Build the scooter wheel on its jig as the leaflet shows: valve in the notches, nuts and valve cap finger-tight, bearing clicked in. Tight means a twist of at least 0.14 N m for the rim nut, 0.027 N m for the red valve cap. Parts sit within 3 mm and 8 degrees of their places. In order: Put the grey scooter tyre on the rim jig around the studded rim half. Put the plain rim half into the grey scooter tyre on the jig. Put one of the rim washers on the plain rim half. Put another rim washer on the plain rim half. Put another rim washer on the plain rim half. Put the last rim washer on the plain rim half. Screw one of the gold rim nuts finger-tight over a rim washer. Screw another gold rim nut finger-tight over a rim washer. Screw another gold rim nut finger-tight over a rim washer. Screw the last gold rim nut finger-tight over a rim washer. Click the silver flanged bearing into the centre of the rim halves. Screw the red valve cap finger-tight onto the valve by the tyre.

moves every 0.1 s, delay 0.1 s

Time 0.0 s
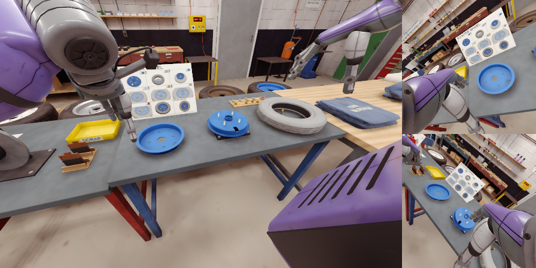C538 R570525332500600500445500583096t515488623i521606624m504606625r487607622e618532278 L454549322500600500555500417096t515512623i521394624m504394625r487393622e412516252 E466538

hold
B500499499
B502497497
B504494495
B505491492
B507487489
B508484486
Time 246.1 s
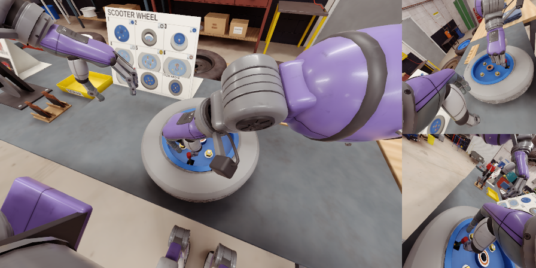C555 R491576289501600500409500541013t509525625i516563626m506544574r490540566e588520274 L448554321500600500407500464060t515491624i521415625m504416625r488415622e378530263 E519555

R519499497e519495486
R518500517t501501500e514499489
R505501524e502500499
R490501521i499496499
R481499503
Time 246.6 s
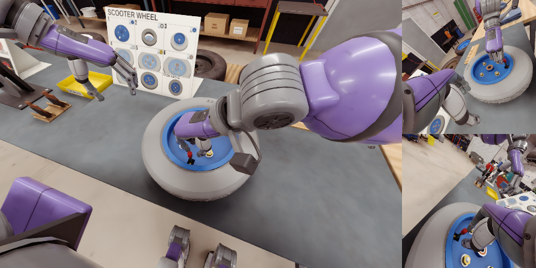C555 R496575292500600500409500541008t516530625i516563626m506544574r490540566e593520270 L448554321500600500407500464060t515491624i521415625m504416625r488415622e378530263 E519555

R482500482
R495500475
R510500478
R519500497t504504499
R519500517t501501500
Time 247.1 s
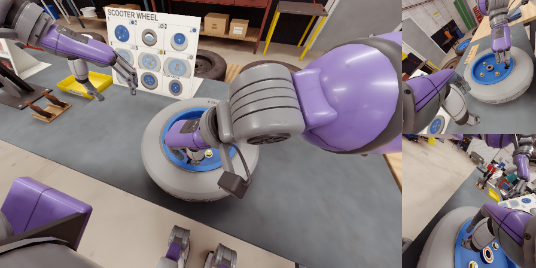C555 R494575285500600501409500541009t515530625i515563626m506544574r490540566e590520273 L448554321500600500407500464060t515491624i521415625m504416625r488415622e378530263 E519555

R512500521
R507500513t499500500i500496499
R502500503
hold
hold
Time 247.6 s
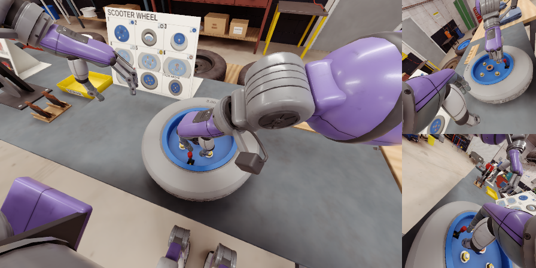C555 R498575291500600500409500541008t515531624i515563626m506544574r490540566e594520269 L448554321500600500407500464060t515491624i521415625m504416625r488415622e378530263 E519555

R493500503e493496505
R482500508
R478500500
R482501483
R496500476
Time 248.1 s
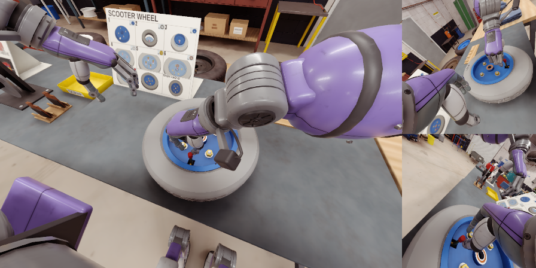C555 R492576292501600500409500541010t511528624i515563625m506544574r490540566e589520273 L448555321500600500407500464060t515491624i521415625m504416625r488415622e378530263 E519555

R511500477t508503500
R519499496t507505500
R518500517t502501500e514496489
R505500524t499500500
R490500521
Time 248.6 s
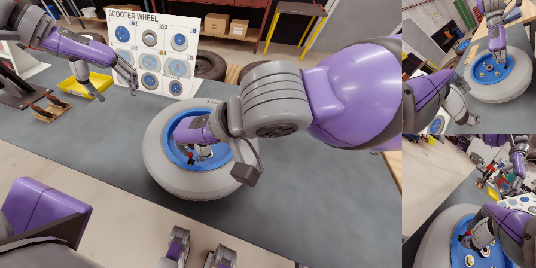C555 R497576290500600501409500541009t516531625i515565626m506544574r490540566e593520270 L448554321500600500407500464060t515491624i521415625m504416625r488415622e378530263 E519555

R480500503
R481500483
R495500476
R511500479t508504500
R519500496t506505499
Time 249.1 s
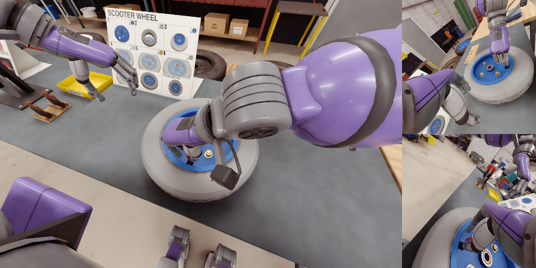C555 R492576286500600501409500541010t513528625i515563626m506544574r490540566e588519274 L448554321500600500407500464060t515491624i521415625m504416625r488415622e378530263 E519555

R518500517t501502500
R505500524t499500500e501496499
R490500521
R480500502
R481500483
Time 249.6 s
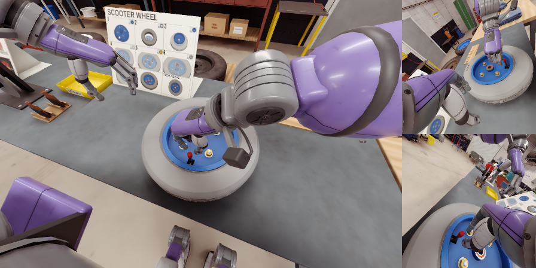C555 R494575293500600500409500541008t515530625i515563626m506544574r490540566e591518272 L448554320500600500407500464060t515491624i521415625m504416625r488415622e378530263 E519555

R495500476
R510500479t508503500
R518499495t509506500
R518500517t502502500
R506501519e504496497
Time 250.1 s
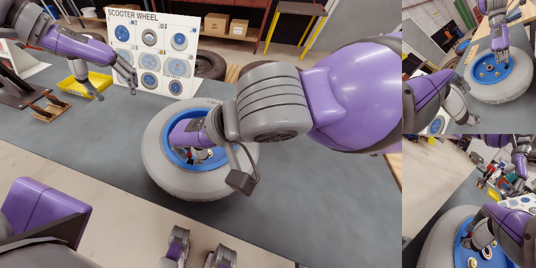C555 R496575287500600500409500541009t516531625i515564626m506544574r490540566e592519271 L448554321500600500407500464060t515491624i521415625m504416625r488415622e378530263 E519555

R492501506e491496506 Le500500501
R487500496500495500500t499499500
R493500496500487500500
R498499499500482500500
R500500500500481500500
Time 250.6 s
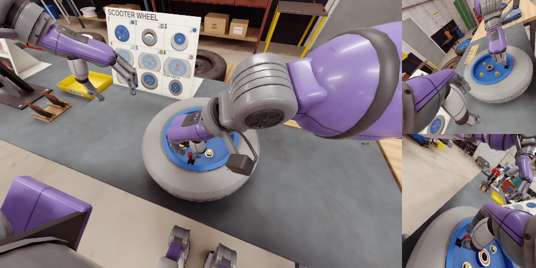C555 R494576289500600500404500529009t515529625i515563626m506544574r490540566e590518272 L448554321500600500407500464060t515491624i521415625m504416625r488415622e378530263 E519555

R500500500500480500500t500502499
R500500500500481500500
R500501500500481500500
R500500501500481500500
R500500500500480500500
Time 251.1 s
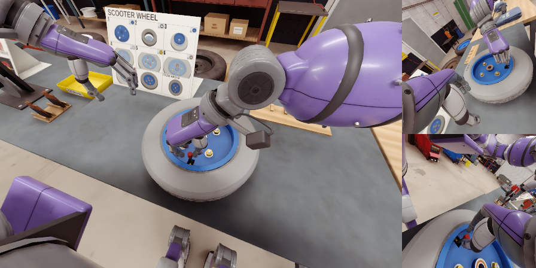C555 R493576289500600500400500493008t515530624i515563626m506544574r490540566e589523274 L448554321500600500407500464060t515491624i521415625m504416625r488415622e378530263 E519555

R499500500500480500500
R499501500500480499500e487506508
R500501500500481499500
R500500500500486500500
R500500500500493500500
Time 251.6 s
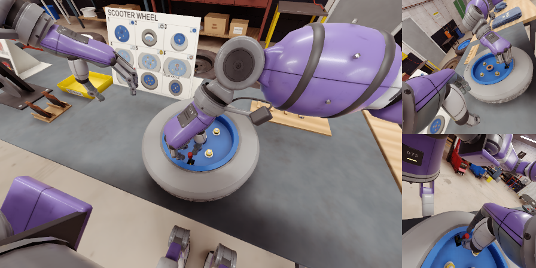C555 R493576289500600500409500458008t515530624i515563626m506544574r490540566e584528277 L448554321500600500407500464060t515491624i521415625m504416625r488415622e378530263 E519555

Rt499502500
R500500500
Rt500501500i500499500
R501500500t500499500i501495500
R503500500
R503500500i500494500
Ri500495500
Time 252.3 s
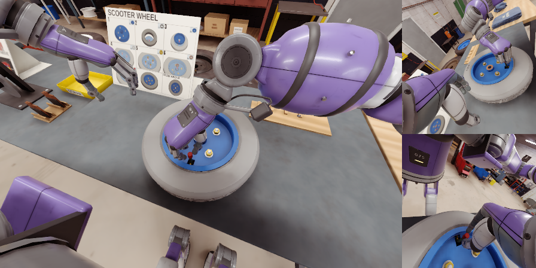C555 R494576289500600500411500455007t515530624i516559626m506544574r490540566e583528278 L448554321500600500407500464060t515491624i521415625m504416625r488415622e378530263 E519555

R500500500500504500500t500502500i500498499
R500500500500509500500t501507498i501494497m500500499r500500499
R501500500500513500500t501512497i502489495m500500497r500500497
R501500500500514500500t502514495i503485494e508491495
R501500500500514500500t501512496m500500497r500500497
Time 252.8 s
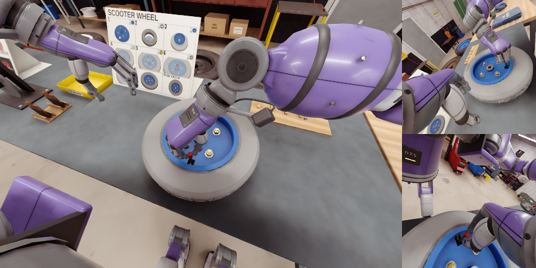C555 R494576289500600500406500466002t515533623i516557625m506544573r490540565e585528276 L448554321500600500407500464060t515491624i521415625m504416625r488415622e378530263 E519555

R500500500500514500500m500500497r500500497
R500499500500514500500m500500497
R500499500500514500500t502511497m500500497r500500497
R501499500501514501500m500500497r500501497
R501499500501514501500
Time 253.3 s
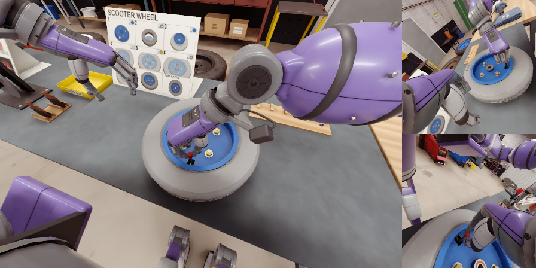C555 R494576289501600500400501492001t513534623i517556625m506544568r490540561e589523274 L448554321500600500407500464060t515491624i521415625m504416625r488415622e378530263 E519555

R500499500500513500500t504512497m500500497r500501497e503488497
R500499500500514500500
R500499500500514500500t506509497i501489496m500500497r500501498
R500499500500514500500t506508498i501491497m500501498
R500499500500514500500t505503499i499495498r500502499
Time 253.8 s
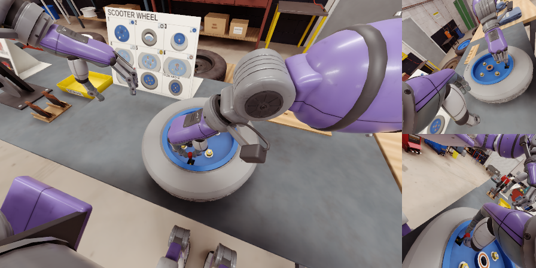C555 R494576289500600500402500518001t513534624i517556625m506544564r490541557e591518272 L448554321500600500407500464060t515491624i521415625m504416625r488415622e378530263 E519555

R500500500500513500500t505504499r500501500
R500500500500514500500m500500501
R501499500500514500500t505505499i501496499r500500501
R501499501500514500500e497498501
R500500501500514500500
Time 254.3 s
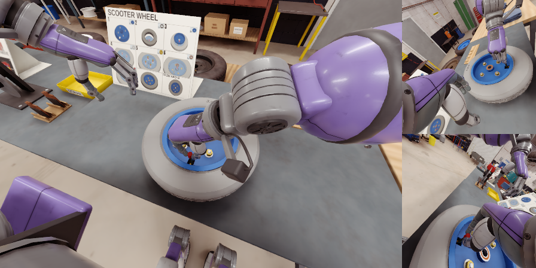C555 R494576289500600500410500543002t516533624i516556625m506545564r490543556e590517272 L448554321500600500407500464060t515491624i521415625m504416625r488415622e378530263 E519555

R500500501500510500500t501506498i501493497
Rt500504499i500495498
R501500500501501500500
R501500500t500506498i500494498
R501500501500500500500t501508498i501492498m500500499
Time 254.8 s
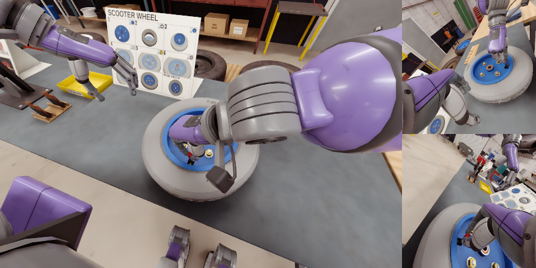C555 R494576289500600501417500555002t517533624i516556625m506545564r490543557e589517273 L448554321500600500407500464060t515491624i521415625m504416625r488415622e378530263 E519555

Rt501509497i502490497r500500499
Rt501510497i502489496
Rt500505499i500495498
Rt500499500i499501500m500500501r500500501
Rt500499500r500500501
Rt500498500i500502500
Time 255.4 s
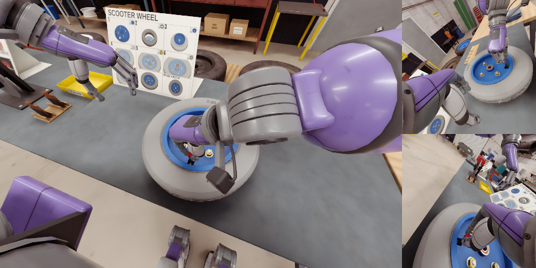C555 R494576289500600501417500556003t517533624i516556625m506545563r490543556e590517273 L448554321500600500407500464060t515491624i521415625m504416625r488415622e378530263 E519555

R500500500t500498500i500502500
hold
hold
Rt499501500i499504500m500498503r500498504
R500501499500489499500t498500500m500500504r500498506
R500501499499474499500m500501505r500498507e502487496 Le500501500
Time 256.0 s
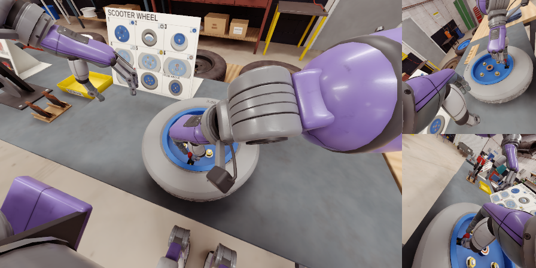C555 R494576289500600501416500554006t517531624i516560625m506544566r490542559e589517273 L448554321500600500407500464060t515491624i521415625m504416625r488415622e378530263 E519555

R501500500499464500500i500502500m500500504r500499505
R500499501500462500500m500500504
R499499501500461501500r500500502e496525507
R500500500500459501500m500500502
R500500499500457500500m500500502
